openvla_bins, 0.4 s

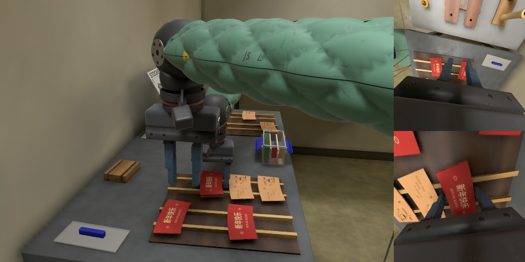R 42 144 866, 0 94 35, -100 -2 6, 69. L -21 77 526, 0 94 35, -98 -7 18, 30. Base. Camera 1221, 0 -94 -35

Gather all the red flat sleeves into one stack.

128 128 128 128 128 128 117 128 128 128 128 128 128 70 128 128 128
